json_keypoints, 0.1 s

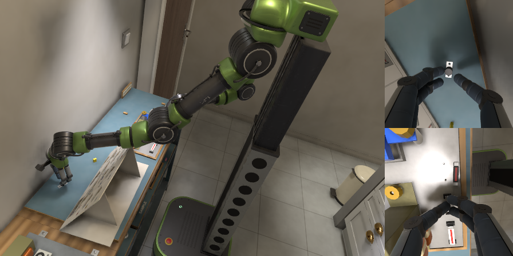R 366 -44 57, 0 0 -100, -100 1 0, 0, tips 0 -6 145, 12 5 146, -12 7 146. L 634 400 60, -8 4 -100, 90 -42 -9, 17, tips 0 17 145, 12 -16 147, -12 -16 147. Base. Camera 132 1035 1021, 6 -78 -62, -95 -24 21
{"right": {"points": [366.4, -44.3, 176.9, 376.2, -44.4, 56.9, 356.2, -44.3, 56.9], "thumb": [0.0, -6.0, 145.0], "index": [11.5, 5.4, 146.5], "middle": [-11.5, 6.8, 145.9]}, "left": {"points": [643.7, 395.0, 179.3, 650.5, 392.0, 58.1, 617.4, 407.3, 61.4], "thumb": [0.0, 17.5, 145.5], "index": [11.5, -16.2, 146.9], "middle": [-11.5, -16.3, 146.9]}, "base": [0.0, 0.0, 0.000]}

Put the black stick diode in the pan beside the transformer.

{"right": {"points": [357.4, -72.7, 182.0, 374.4, -73.6, 62.0, 339.6, -72.1, 62.1], "thumb": [0.0, -17.0, 146.0], "index": [11.5, 15.8, 146.5], "middle": [-11.5, 14.5, 146.5]}, "left": {"points": [643.8, 395.1, 179.1, 650.6, 392.1, 57.9, 617.6, 407.4, 61.2], "thumb": [0.0, 17.5, 145.4], "index": [11.5, -15.9, 147.1], "middle": [-11.5, -15.7, 146.8]}, "base": [-0.1, 0.0, 0.000]}
